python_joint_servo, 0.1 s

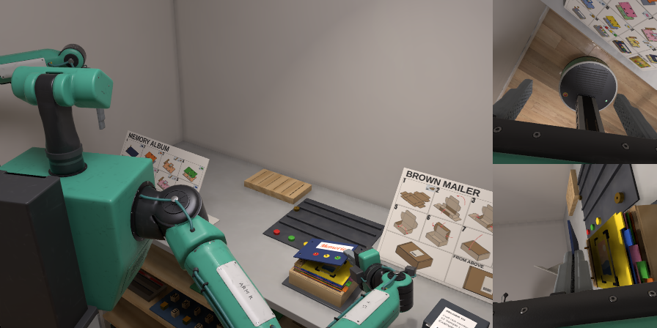R joints 117 138 -118 101 -33 63 -7, 299 -635 137, 83 51 -22, -11 -24 -97, 2. L joints 134 48 -104 113 -56 97 -116, 454 211 394, 0 0 -100, 0 -100 0, 110. Torso joints 596. Base. Camera -703 -574 893, 87 20 -44, 22 -98 0
right.servo_j([2.049, 2.410, -2.051, 1.759, -0.581, 1.095, -0.115])
right.gripper.move(0.002)
left.servo_j([2.340, 0.837, -1.815, 1.981, -0.974, 1.686, -2.026])
left.gripper.move(0.110)
torso.move(0.596)
base.move(0.000, 0.000, 0.000)

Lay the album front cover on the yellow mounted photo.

right.servo_j([2.058, 2.411, -2.073, 1.753, -0.583, 1.090, -0.131])
right.gripper.move(0.000)
